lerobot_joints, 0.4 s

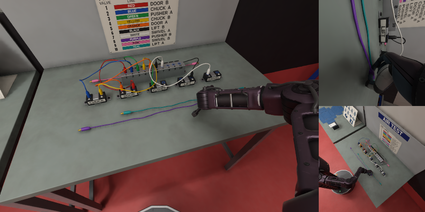R joints 86 35 -123 86 25 -65 58, 609 -254 3, 17 -67 -72, 97 24 0, 3, tips 14 27 90, 15 49 92, 5 37 54, -8 33 49, -17 33 45. Torso joints 674. Base. Head 0 50. Camera 128 -2 530, 64 0 -77, 0 -100 0
{"j1.pos": 86.0, "j2.pos": 35.0, "j3.pos": -122.5, "j4.pos": 86.4, "j5.pos": 24.8, "j6.pos": -64.5, "j7.pos": 58.2, "grip.pos": 4, "thumb_x.pos": 14.4, "thumb_y.pos": 27.5, "thumb_z.pos": 90.2, "index_x.pos": 15.3, "index_y.pos": 49.3, "index_z.pos": 92.1, "middle_x.pos": 5.3, "middle_y.pos": 37.0, "middle_z.pos": 53.6, "ring_x.pos": -7.9, "ring_y.pos": 33.2, "ring_z.pos": 48.9, "little_x.pos": -17.5, "little_y.pos": 32.6, "little_z.pos": 44.5, "t1.pos": 673.5, "forward.pos": 0.0, "left.pos": 0.0, "turn_left.pos": 0.0, "pan.pos": 0.0, "tilt.pos": 49.9}

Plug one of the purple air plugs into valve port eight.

{"j1.pos": 94.3, "j2.pos": 38.7, "j3.pos": -118.3, "j4.pos": 89.1, "j5.pos": 39.7, "j6.pos": -60.3, "j7.pos": 45.6, "grip.pos": 0, "thumb_x.pos": 15.3, "thumb_y.pos": 38.5, "thumb_z.pos": 85.3, "index_x.pos": 17.4, "index_y.pos": 37.3, "index_z.pos": 85.2, "middle_x.pos": 5.3, "middle_y.pos": 38.0, "middle_z.pos": 52.4, "ring_x.pos": -8.8, "ring_y.pos": 34.2, "ring_z.pos": 47.8, "little_x.pos": -17.5, "little_y.pos": 33.6, "little_z.pos": 43.5, "t1.pos": 673.6, "forward.pos": 0.1, "left.pos": -0.1, "turn_left.pos": 0.0, "pan.pos": 0.1, "tilt.pos": 50.0}
